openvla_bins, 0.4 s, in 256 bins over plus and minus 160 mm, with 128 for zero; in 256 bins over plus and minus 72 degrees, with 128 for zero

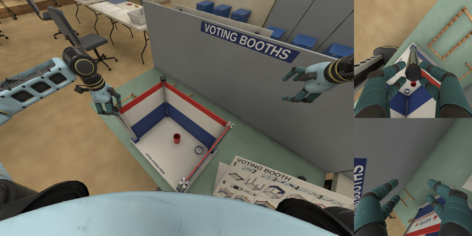R 425 -110 438, 11 4 99, -6 100 -4, 56, tips 19 -37 131, 19 36 131, -19 36 131, -19 -36 131. L -282 -39 527, 0 56 83, 4 -83 56, 27, tips 19 22 131, 19 -22 131, -19 -22 131, -19 21 131. Base. Camera 781, 0 -56 -83

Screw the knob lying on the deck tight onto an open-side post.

128 128 128 128 128 128 130 128 128 128 128 128 128 128 128 128 128 128 128 128 128 128 129 84 62 57 128 127 128 128 129 128 128 129 128 128 128 128 128 128 128
